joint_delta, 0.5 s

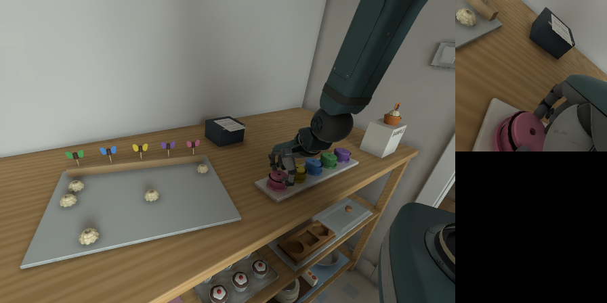R joints 47 27 142 -26 0, 347 -287 859, 0 0 -100, 68 -73 0, 25, tips 16 19 106, 16 75 107, 6 44 65. Torso joints 636. Base. Camera 268 265 1213, 36 -81 -47, -90 -44 7

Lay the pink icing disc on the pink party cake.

R500448508545500506t499496501i499503501m500500500 B500500500
